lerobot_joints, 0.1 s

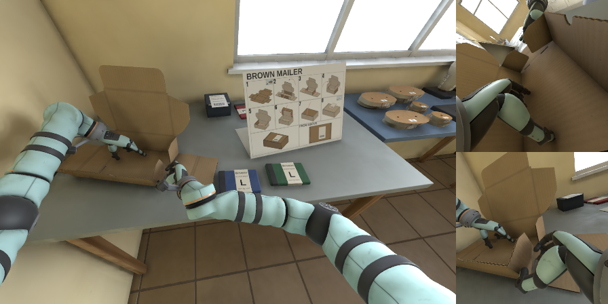R joints 68 16 -62 97 18 -65 149, 535 182 37, 17 87 -47, 98 -20 0, 24, tips 16 14 92, 13 66 91, 5 36 63. L joints 69 46 -14 45 120 -113 -47, 652 330 14, 9 -1 -100, -12 99 -2, 55, tips 15 5 103, 13 -89 104, 5 -37 62. Torso joints 143. Base. Head -3 30. Camera 220 -6 454, 71 -4 -71, -5 -100 1
{"right_j1.pos": 67.7, "right_j2.pos": 16.1, "right_j3.pos": -62.0, "right_j4.pos": 96.9, "right_j5.pos": 17.9, "right_j6.pos": -65.2, "right_j7.pos": 148.9, "right_grip.pos": 30, "right_thumb_x.pos": 16.0, "right_thumb_y.pos": 14.5, "right_thumb_z.pos": 91.5, "right_index_x.pos": 13.4, "right_index_y.pos": 66.1, "right_index_z.pos": 91.1, "right_middle_x.pos": 5.0, "right_middle_y.pos": 36.5, "right_middle_z.pos": 62.6, "left_j1.pos": 69.1, "left_j2.pos": 46.0, "left_j3.pos": -14.1, "left_j4.pos": 44.7, "left_j5.pos": 120.3, "left_j6.pos": -112.8, "left_j7.pos": -47.5, "left_grip.pos": 69, "left_thumb_x.pos": 14.5, "left_thumb_y.pos": 4.8, "left_thumb_z.pos": 103.2, "left_index_x.pos": 12.9, "left_index_y.pos": -89.2, "left_index_z.pos": 103.7, "left_middle_x.pos": 4.8, "left_middle_y.pos": -36.9, "left_middle_z.pos": 62.4, "t1.pos": 143.3, "forward.pos": 0.0, "left.pos": 0.0, "turn_left.pos": 0.0, "pan.pos": -3.0, "tilt.pos": 29.8}

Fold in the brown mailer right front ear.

{"right_j1.pos": 64.2, "right_j2.pos": 13.3, "right_j3.pos": -59.0, "right_j4.pos": 97.8, "right_j5.pos": 16.1, "right_j6.pos": -71.1, "right_j7.pos": 148.9, "right_grip.pos": 33, "right_thumb_x.pos": 17.9, "right_thumb_y.pos": 12.7, "right_thumb_z.pos": 92.6, "right_index_x.pos": 13.4, "right_index_y.pos": 66.3, "right_index_z.pos": 91.1, "right_middle_x.pos": 5.0, "right_middle_y.pos": 36.6, "right_middle_z.pos": 61.9, "left_j1.pos": 69.3, "left_j2.pos": 45.6, "left_j3.pos": -13.8, "left_j4.pos": 42.9, "left_j5.pos": 120.4, "left_j6.pos": -112.8, "left_j7.pos": -49.3, "left_grip.pos": 68, "left_thumb_x.pos": 9.6, "left_thumb_y.pos": 4.7, "left_thumb_z.pos": 102.9, "left_index_x.pos": 13.0, "left_index_y.pos": -89.4, "left_index_z.pos": 104.0, "left_middle_x.pos": 4.8, "left_middle_y.pos": -36.1, "left_middle_z.pos": 63.2, "t1.pos": 143.0, "forward.pos": 0.0, "left.pos": 0.1, "turn_left.pos": 0.0, "pan.pos": -3.1, "tilt.pos": 29.8}
